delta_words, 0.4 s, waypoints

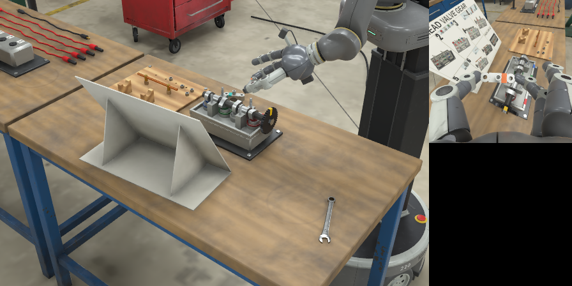R 108 772 1372, -83 53 18, 29 13 95, 69, tips 0 -52 176, 30 94 177, 0 39 178, -30 94 176. Base. Camera 1803, -1 58 81, 100 1 0

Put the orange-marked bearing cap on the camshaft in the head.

R left 11 down 12 away 32 tipnear 1 cw 14 tipright 17 close 14t500516498m500479495 B500500500
